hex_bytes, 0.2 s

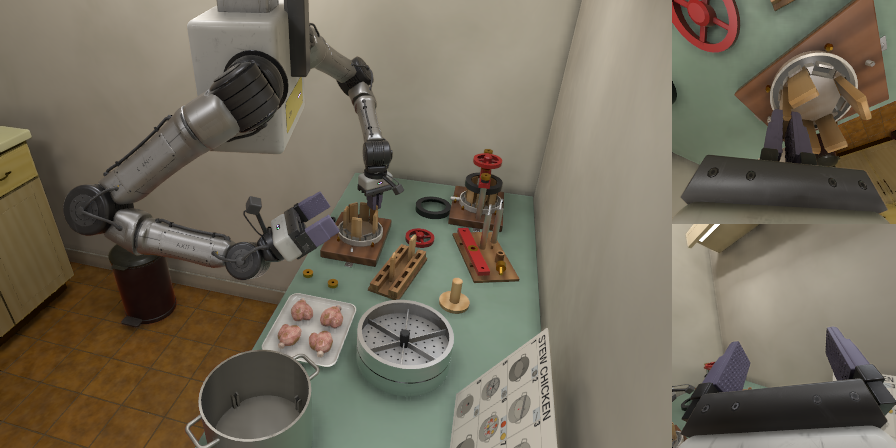R -22 500 812, 85 -49 19, 17 -9 -98, 94. L 120 807 1371, 0 100 1, -88 0 -47, 8. Base. Camera 1757, 0 54 84, 100 0 0

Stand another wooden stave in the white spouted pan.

8008008008008008000007FB802849800800800FF7800800800
